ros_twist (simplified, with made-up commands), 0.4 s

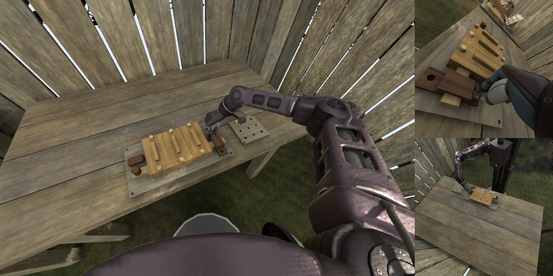R 496 -56 51, 1 0 -100, -8 100 0, 0, tips 12 33 105, 20 41 105, 5 39 105, -8 33 53, -17 33 47. Base. Camera 119 -7 537, 58 -4 -81, -7 -100 0

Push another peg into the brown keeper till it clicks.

twist: {linear: {x: 0.005, y: -0.005, z: 0.054}, angular: {x: 0.00, y: 0.00, z: 0.00}}
gripper: {position: 0.000}
thumb: {thumb_x: 0.000, thumb_y: 0.000, thumb_z: 0.000}
index: {index_x: 0.000, index_y: 0.000, index_z: 0.000}
middle: {middle_x: 0.000, middle_y: 0.000, middle_z: 0.000}
ring: {ring_x: -0.002, ring_y: 0.003, ring_z: -0.003}
little: {little_x: -0.001, little_y: 0.001, little_z: -0.003}
cmd_vel: {linear: {x: 0.000, y: 0.000}, angular: {z: 0.000}}
